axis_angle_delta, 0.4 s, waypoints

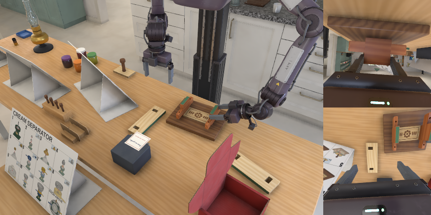R 372 -46 1039, 0 0 -100, 0 100 0, 110. L 300 205 883, 0 -91 -41, 100 -1 1, 69. Base. Camera 1160 473 1666, -64 -41 -65, -51 86 -4

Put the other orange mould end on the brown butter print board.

right position: 0.0 0.0 0.1; rotation: 0.71 -0.70 0.00 0.1
left position: 0.1 -0.1 -0.3; rotation: 0.93 -0.08 0.36 0.1; gripper: 5.9
base: 0.0 0.0 0.0
